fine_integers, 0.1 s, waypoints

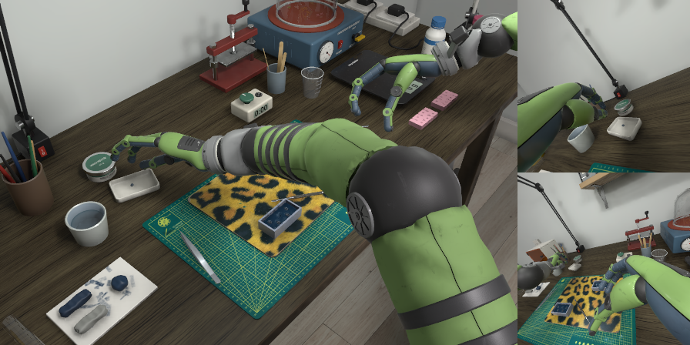R 628 -281 893, 1 77 -64, 100 -1 0, 59, tips 15 4 146, 23 78 144, 6 78 144. L 871 56 810, 49 25 -83, -74 -39 -55, 22, tips 23 -78 136, 23 -101 143, 5 -128 143. Camera 234 444 1475, 51 -53 -67, -73 -68 -1
62779,-28148,89264,-17122,-16907,-8022,5905,1473,379,14553,2332,7776,14388,634,7791,14383,87136,5637,81021,-22356,13491,-4143,2172,2257,-7806,13625,2348,-10107,14340,536,-12849,14276

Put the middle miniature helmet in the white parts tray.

62763,-28143,89293,-17158,-16902,-7963,5863,1462,427,14526,2331,7807,14338,636,7820,14364,83753,4855,83634,-22292,13459,-4147,1511,2354,-8479,13247,2352,-10089,14342,535,-12864,14273
